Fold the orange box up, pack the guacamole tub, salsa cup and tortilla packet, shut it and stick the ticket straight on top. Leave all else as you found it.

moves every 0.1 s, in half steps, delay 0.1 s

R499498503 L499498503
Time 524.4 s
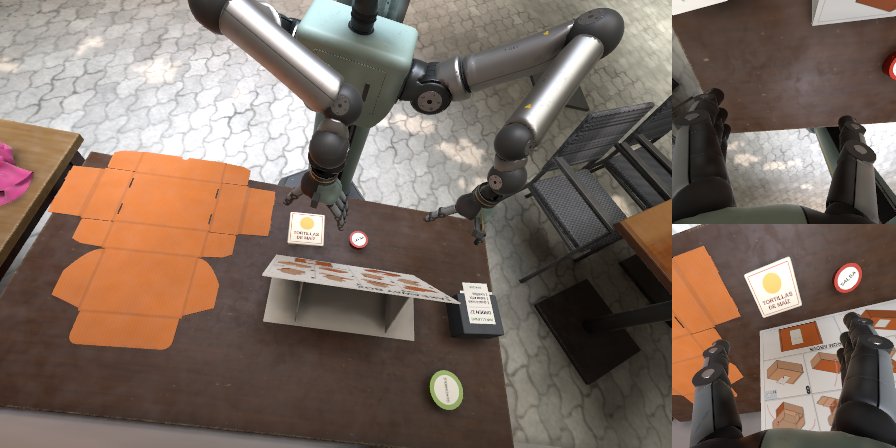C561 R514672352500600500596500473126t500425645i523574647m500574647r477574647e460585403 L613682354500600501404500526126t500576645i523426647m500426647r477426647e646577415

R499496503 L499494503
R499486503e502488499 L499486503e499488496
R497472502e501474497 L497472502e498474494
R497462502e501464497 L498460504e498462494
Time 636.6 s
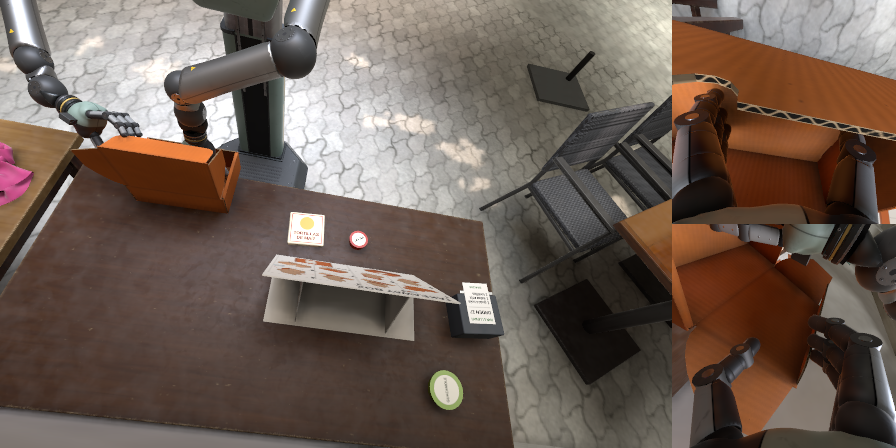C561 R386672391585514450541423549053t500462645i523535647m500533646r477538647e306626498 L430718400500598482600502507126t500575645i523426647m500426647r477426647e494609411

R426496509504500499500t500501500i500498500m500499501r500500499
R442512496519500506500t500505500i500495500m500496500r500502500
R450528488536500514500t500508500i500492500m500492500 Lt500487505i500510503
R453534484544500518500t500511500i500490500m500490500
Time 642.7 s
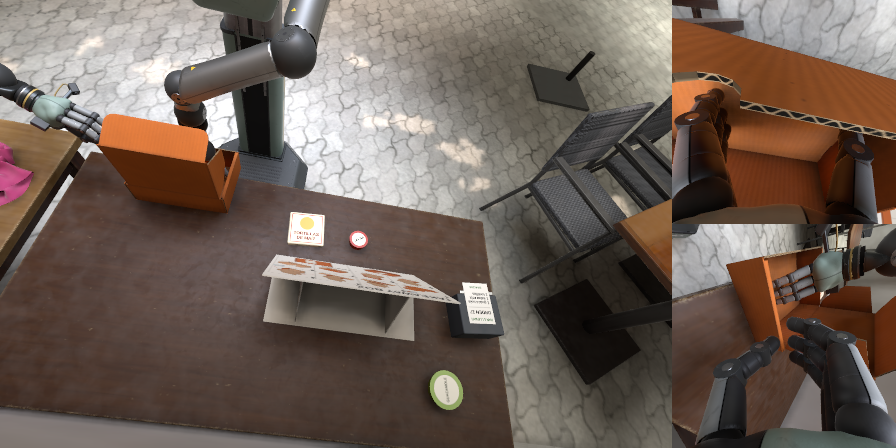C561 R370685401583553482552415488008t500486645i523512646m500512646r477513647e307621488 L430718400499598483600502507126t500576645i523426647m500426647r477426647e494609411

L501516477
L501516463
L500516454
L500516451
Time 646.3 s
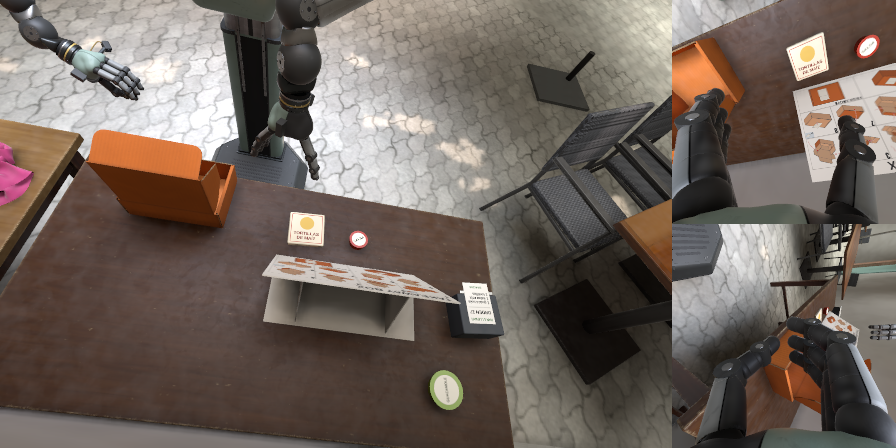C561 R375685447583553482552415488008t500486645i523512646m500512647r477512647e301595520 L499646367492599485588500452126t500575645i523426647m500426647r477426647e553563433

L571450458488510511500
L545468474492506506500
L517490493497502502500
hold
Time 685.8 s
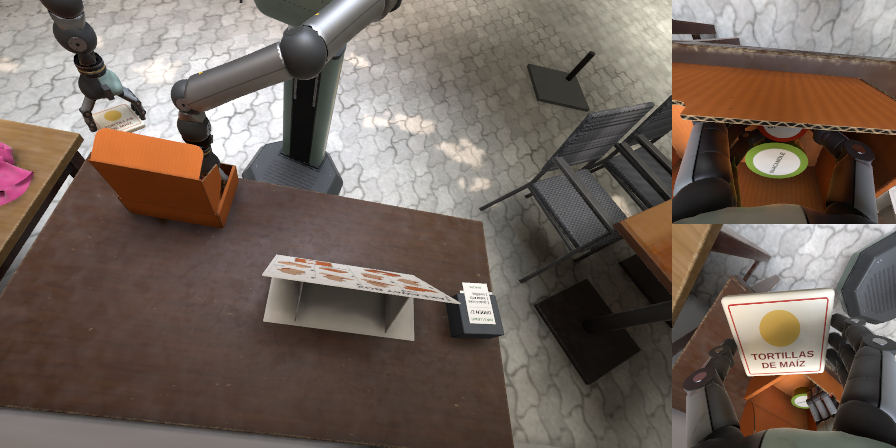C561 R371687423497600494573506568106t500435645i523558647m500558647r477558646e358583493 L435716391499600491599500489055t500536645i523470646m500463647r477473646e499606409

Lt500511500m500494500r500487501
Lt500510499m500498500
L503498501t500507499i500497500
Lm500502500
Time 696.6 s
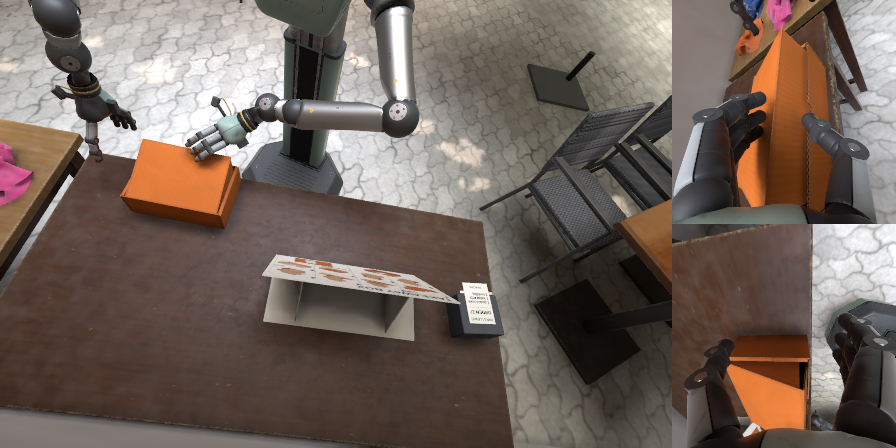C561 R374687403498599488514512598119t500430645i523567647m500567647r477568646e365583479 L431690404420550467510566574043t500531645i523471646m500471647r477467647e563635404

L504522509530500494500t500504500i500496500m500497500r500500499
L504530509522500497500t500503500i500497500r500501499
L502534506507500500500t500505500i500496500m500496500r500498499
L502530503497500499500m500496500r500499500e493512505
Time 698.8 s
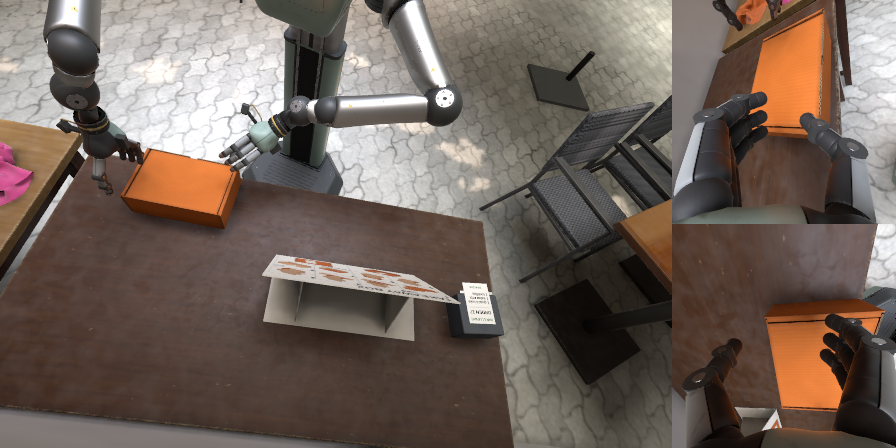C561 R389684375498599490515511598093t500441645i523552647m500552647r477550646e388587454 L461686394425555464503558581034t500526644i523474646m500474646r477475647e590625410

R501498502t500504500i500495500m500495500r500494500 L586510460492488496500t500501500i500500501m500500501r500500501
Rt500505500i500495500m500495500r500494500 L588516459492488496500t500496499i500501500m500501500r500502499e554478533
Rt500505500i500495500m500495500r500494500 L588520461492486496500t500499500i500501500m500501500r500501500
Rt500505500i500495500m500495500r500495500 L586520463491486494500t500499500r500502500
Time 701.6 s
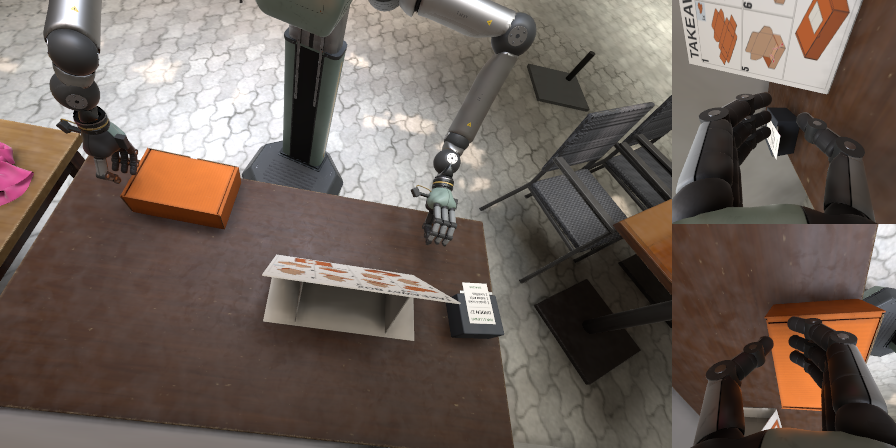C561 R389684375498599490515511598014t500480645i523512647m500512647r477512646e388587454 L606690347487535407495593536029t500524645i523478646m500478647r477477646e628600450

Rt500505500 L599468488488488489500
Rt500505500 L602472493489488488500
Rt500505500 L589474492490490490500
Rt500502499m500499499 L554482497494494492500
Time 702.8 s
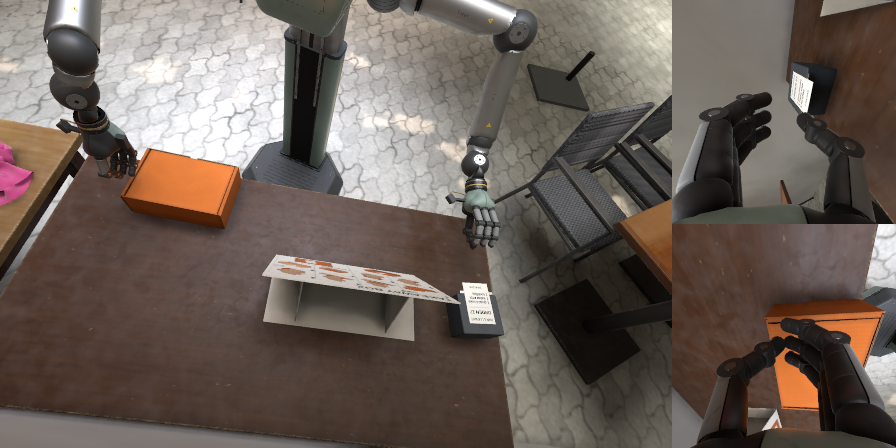C561 R389684375498599490515511598000t500492643i523506645m500508646r477507645e388587454 L630684344498527404501596527029t500524645i523478646m500478647r477477646e629600452

hold
Ri500502501
hold
L501510497
L507528485
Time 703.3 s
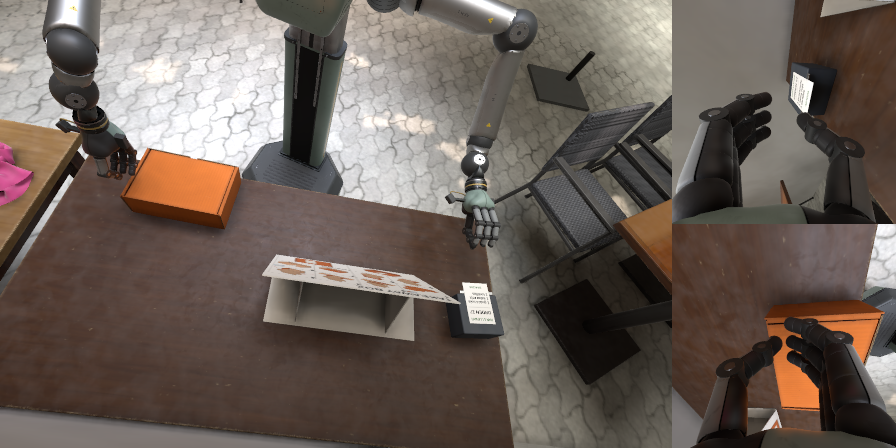C561 R389684375498599490515511598003t500489645i523510647m500510646r477509646e388587454 L630684344498527404501596527029t500524645i523478646m500478647r477477646e629600451

L510542476500498500500
R499500503 L512548472
L512546472
L511544473
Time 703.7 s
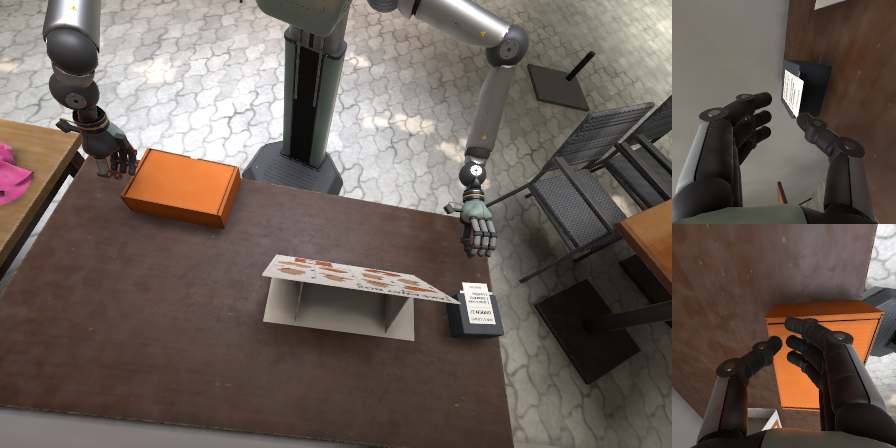C561 R389684375498599490515511598003t500489645i523510647m500510646r477509646e388587454 L633693338498527404501596527029t500524645i523478646m500478647r477477646e624610443

L507536468
L503528459
L501518456500498500500
L500508461
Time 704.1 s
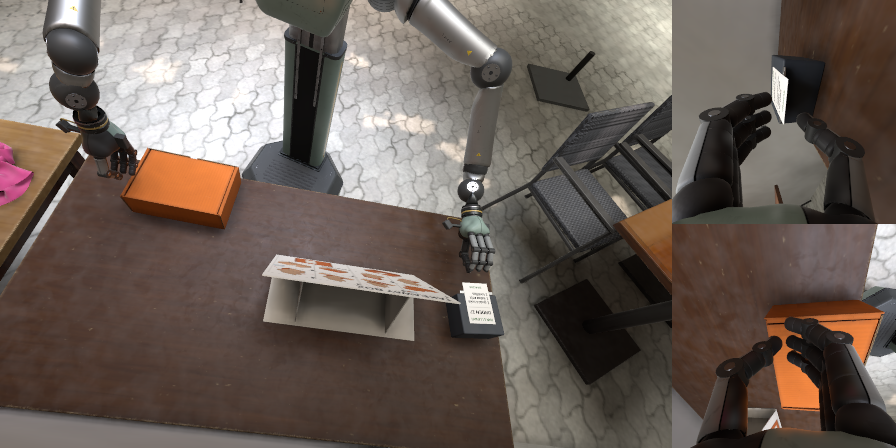C561 R389684375498599489515511598003t500489645i523510647m500510646r477509646e388587454 L634701329498527404501596527029t500524645i523478646m500478647r477477646e618620436

L500498471
L499496477
L500496486
L499496491
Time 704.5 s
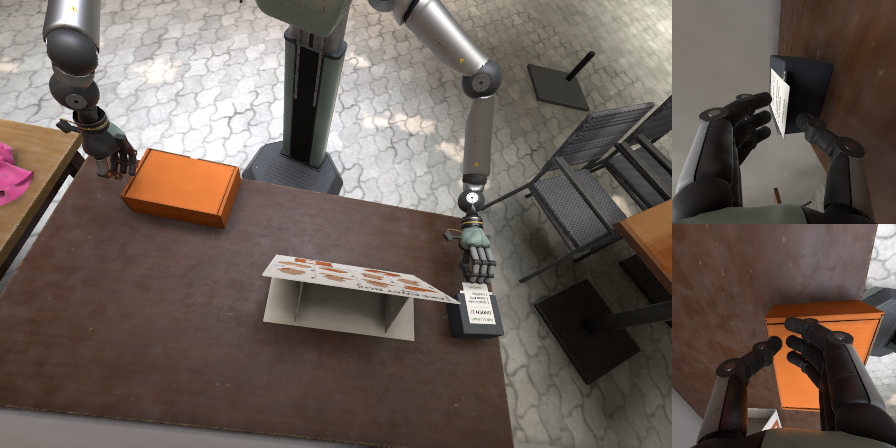C561 R389684375498599490515511598003t500489645i523510647m500510646r477509646e387587454 L634702323499527404501596527029t500524645i523478646m500478647r477477646e616623434

L498496497
hold
hold
Lt500496500i500503500m500504500r500503500
Lt500495500i500505500m500505500r500505500
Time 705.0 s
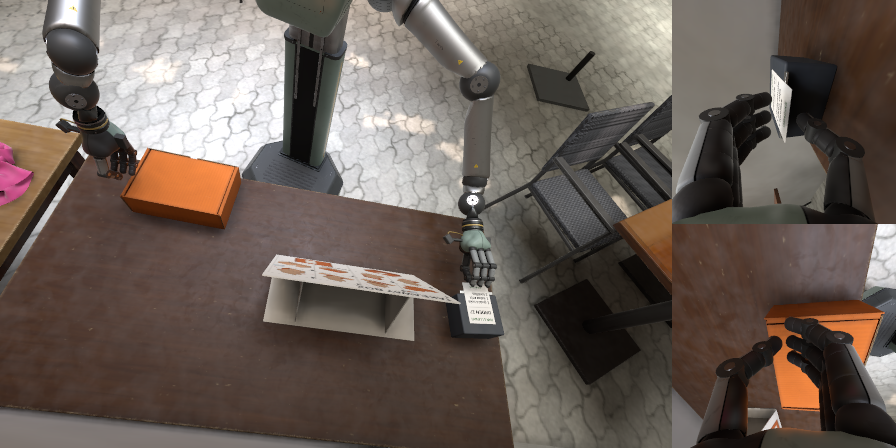C561 R388684375498599490515511598003t500489645i523510647m500510646r477509646e388587454 L634702322499527404501596527029t500524645i523478646m500478647r477477646e615623433

Lt500495500m500505500
Lt500495500i500505500m500505500r500505500
Lt500495500i500505500m500505500r500505500
Lt500495500i500505500m500505500r500505500
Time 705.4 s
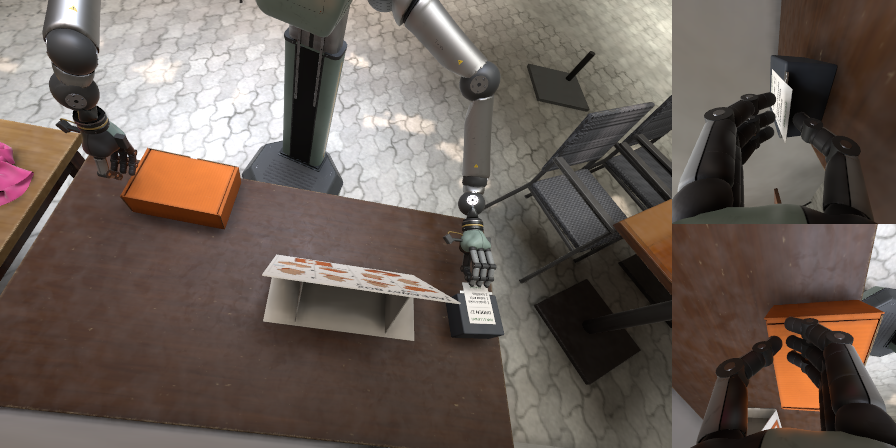C561 R388684375498599490515511598003t500489645i523510647m500510646r477509646e388587454 L634702322499527404501596527017t500519645i523483647m500484647r477483647e615623433

Lt500495500i500505500m500505500r500505500
Lt500495500i500505500m500505500r500505500
Lt500495500i500505500m500506500r500505500
Lt500495500i500505500m500506500r500505500
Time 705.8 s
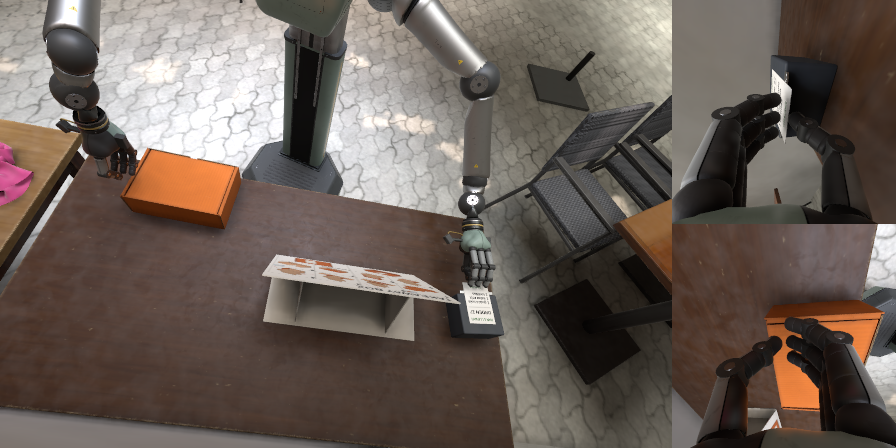C561 R389684375498599490515511598003t500489645i523510647m500510646r477509646e388587454 L634702322499527404501596527006t500513645i523489647m500490647r477489647e615623434

Lt500495500i500505500m500505500r500505500
Lt500495500i500505500r500505500
Lt500498498i500501499m500502498r500501499
Lt500495497i500502498m500504498r500502498
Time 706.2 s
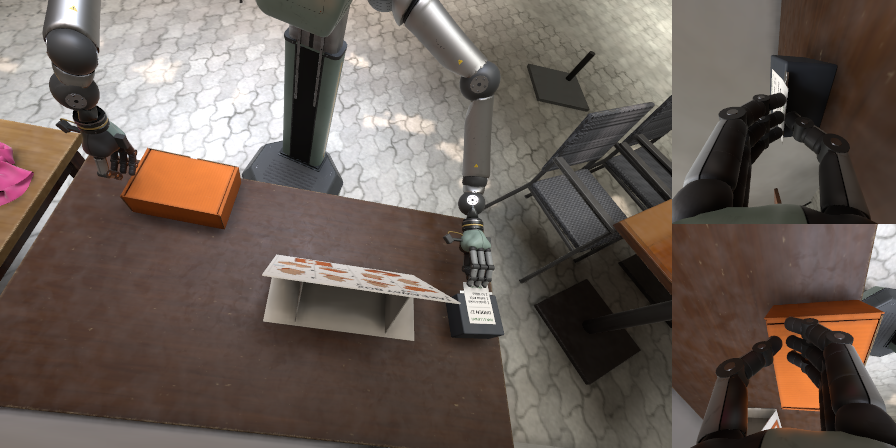C561 R389684375498599490515511598003t500489645i523510647m500510646r477509646e388587454 L634702322499527404501596527000t500510646i523493647m500493648r477493647e615623434

Lt500493496m500504498r500502498
hold
Lt500493497i500503499m500505498r500503499
hold
hold
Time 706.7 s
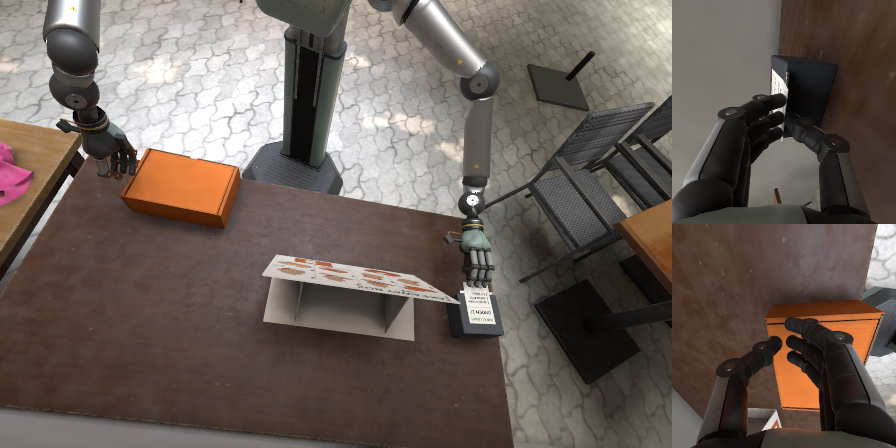C561 R389684375498599490515511598003t500489645i523510647m500510646r477509646e387587454 L634702322499527404501596527000t500509644i523493646m500493647r477493646e615623433

L498494504
hold
hold
hold
L498496511
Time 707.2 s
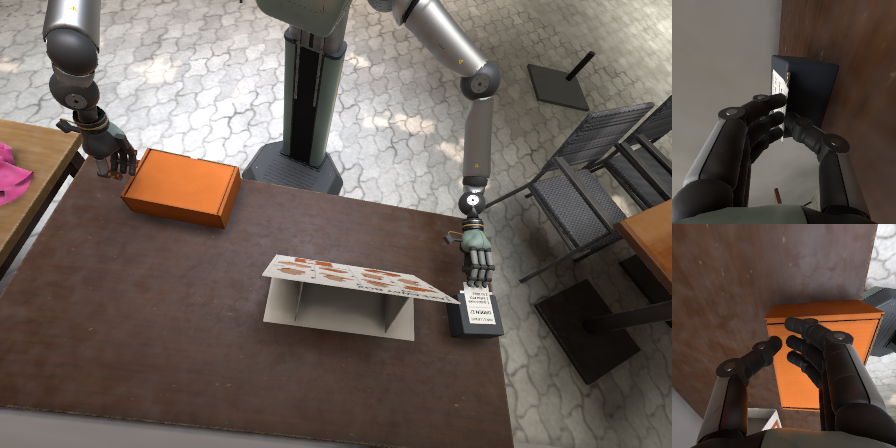C561 R389684375498599490515511598003t500489645i523510647m500510646r477509646e387587454 L634702322499527404501596527000t500509644i523494646m500494647r477493646e615623434

L499496520
L499490530
L499478534
L500462532
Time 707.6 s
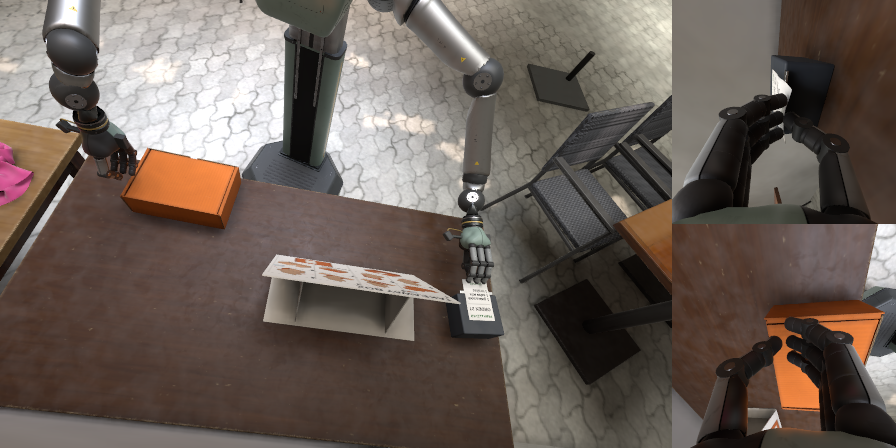C561 R388684375498599490515511598003t500489645i523510647m500510646r477509646e387587454 L634701326499527404501596527000t500507644i523495646m500493647r477495646e619619437

L499444527t500497499m500506498
L499428523
L499420520
L499416513
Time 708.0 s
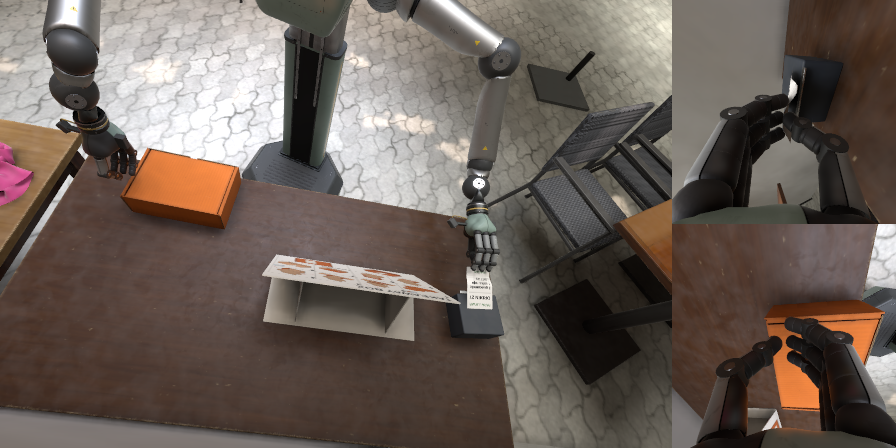C561 R389684375498599490515511598003t500489645i523510647m500510646r477509646e388587454 L634688331500527404501596527000t500507644i523496645m500493647r477496645e626606445

L491422508498502501500t500496498i500501500m500506497r500501500
L456448513498502504500
L417476521498504508500
L398488524498504511500
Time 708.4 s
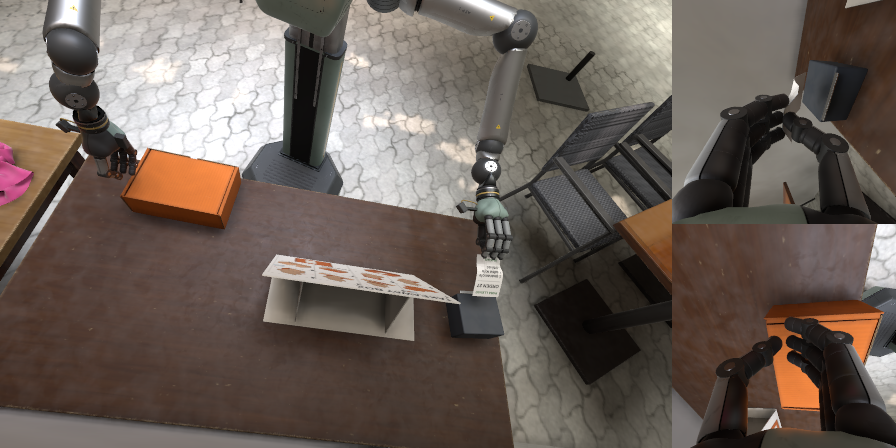C561 R389684375498599490515511598003t500489645i523510647m500510646r477509646e388587454 L628676334498526403499597526000t500507644i523497645m500493647r477496645e629598452

L398490524501502512500e503502508
L398492524502500511500
L394490522503502508500
L394490519505502507500
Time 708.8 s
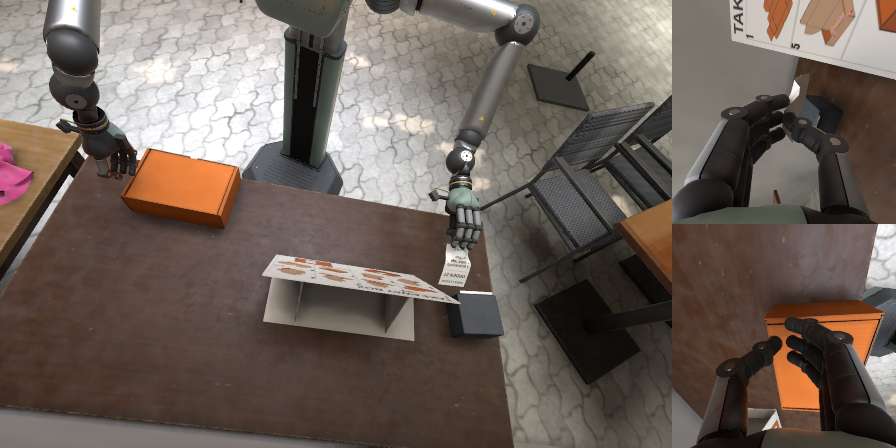C561 R388684375498599490515511598003t500489645i523510647m500510646r477509646e388587454 L605674339495527404491596527000t500507644i523497645m500493647r477496645e630598454

L392492516506500505500
L394494515508500504500
L393492513509500503500
L393492513511498502500
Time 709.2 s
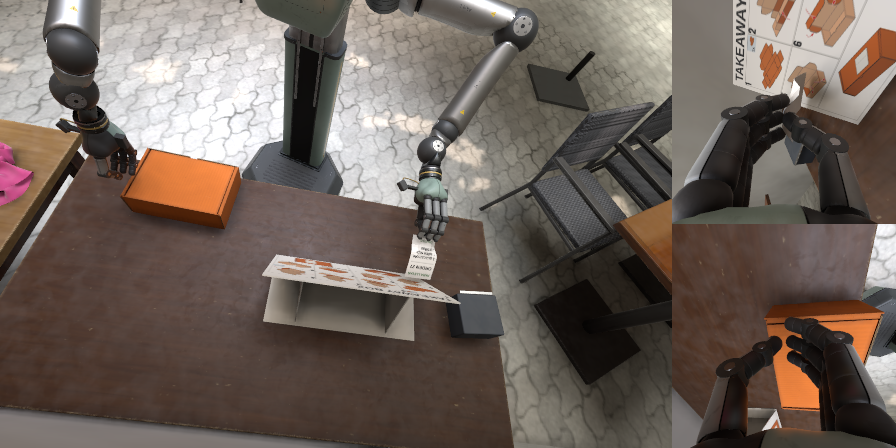C561 R388684375498599490515511598003t500489645i523510647m500510646r477509646e388587454 L582673342494532405488594532000t500507644i523497645m500493647r477496645e628600450

L390492513512498499500
L390494513512500499500
L390494513511500498500e471526444
L388494514512498496500
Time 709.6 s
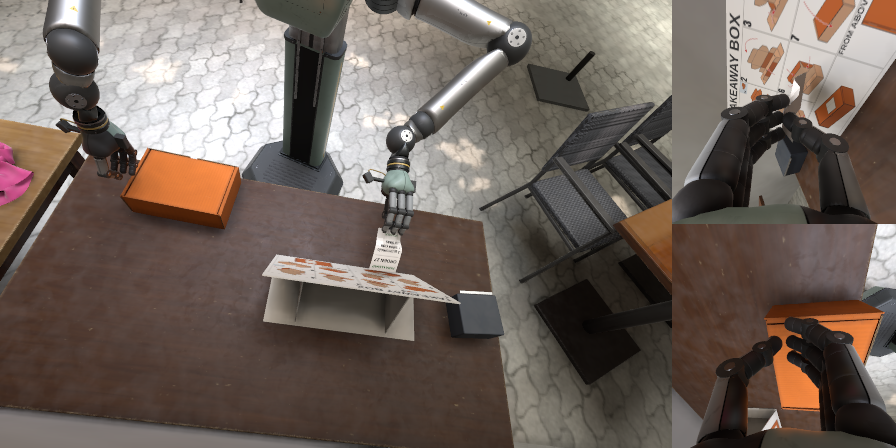C561 R388684375498599490515511598003t500489645i523510647m500510646r477509646e388587454 L558673344495540408487591540000t500507644i523497645m500493647r477496645e623606440

L388494514509498496500
L392500516508500494500t500496499m500508497
L392498516507502495500
L395498517505506497500
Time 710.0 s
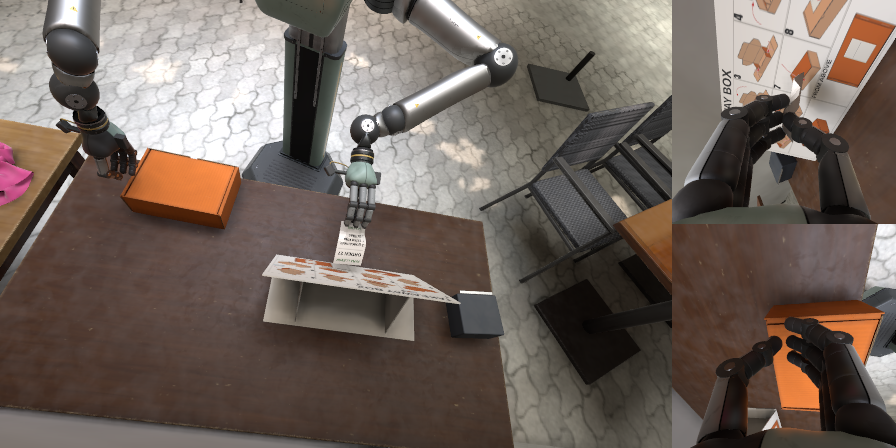C561 R388684375498599490515511598003t500489645i523510647m500510646r477509646e388587454 L534672346497546411491588546000t500507644i523497645m500493647r477496645e613612426

L397500520505508497500e435542445
L400500520504508499500e434554453
L401500522504508499500e430572466
L405500524504508499500e426586481
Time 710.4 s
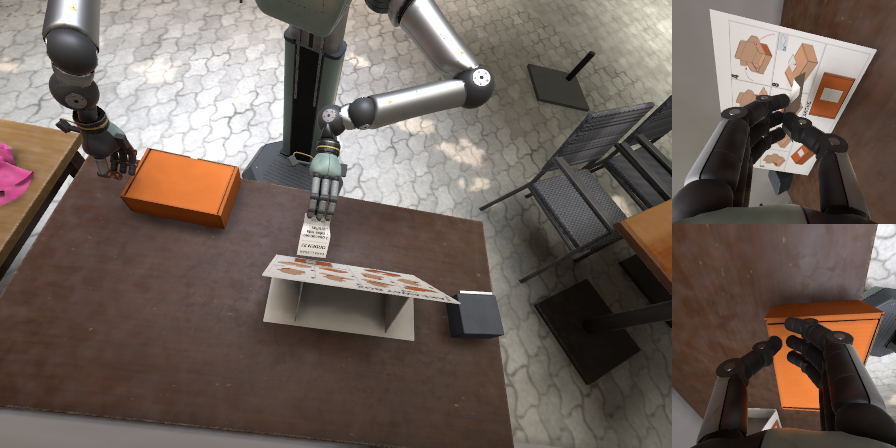C561 R388684375498599490515511598003t500489645i523510647m500510646r477509646e388587454 L511672350493549413495587549000t500507644i523497645m500493647r477496645e598624416

L404498527503506498500e417592485
L402498531e406584487
L401496532501500497500e399570487
L400494535499498496500e395548482
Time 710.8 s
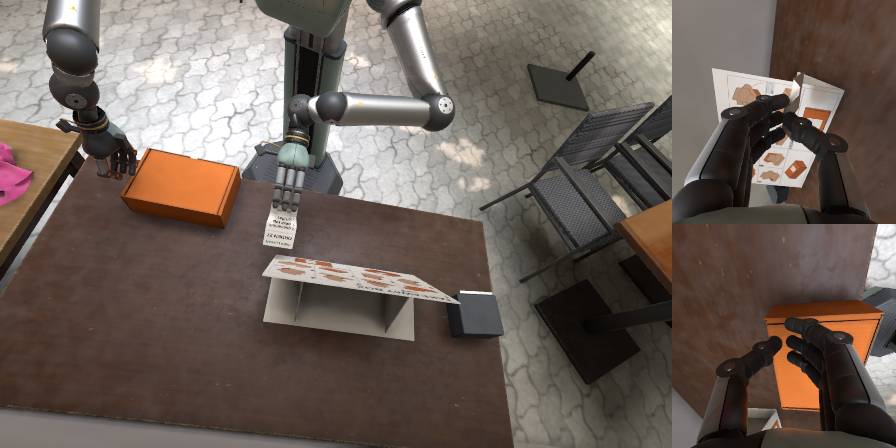C561 R388684375498599489515511598003t500489645i523510647m500510646r477509646e387587454 L490672356490551414497586551000t500507644i523497645m500493647r477496645e579642413

L398494536497498495500e393528479
L400494535495500496500e395510475
L400496535494502499500e398500478
L399498533494504499500
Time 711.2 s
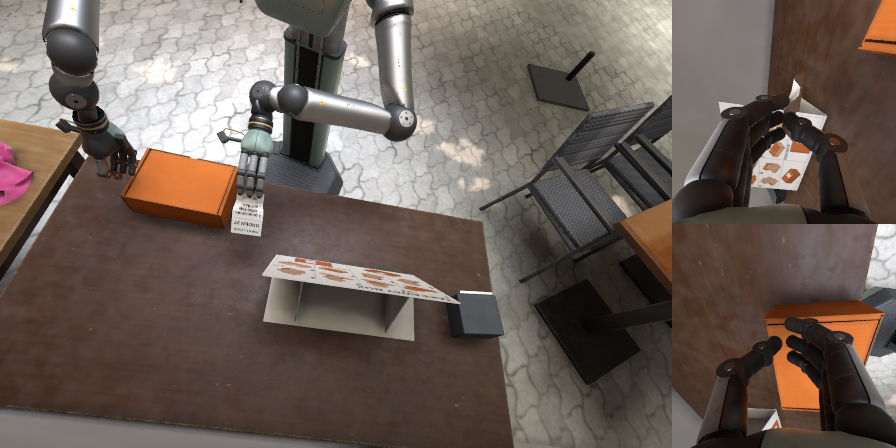C561 R388684375498599490515511598003t500489645i523510647m500510646r477509646e387587454 L468671363492549413500587549000t500507644i523497645m500493647r477496645e557646409

L400498530496506498500
L400498530496506498500
L401498529497506499500
L400498528500508500500
